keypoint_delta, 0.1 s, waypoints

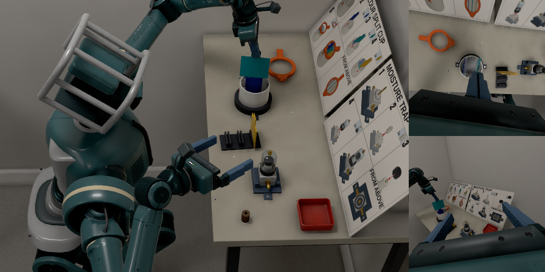R 68 1055 891, 77 12 63, 64 -20 -74, 110. L 167 1203 1402, 28 96 -4, -11 -1 -99, 2. Base. Camera 2274, 1 75 67, 100 -1 0

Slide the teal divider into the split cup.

R500500500 L504502506502501510499501502 B500500500
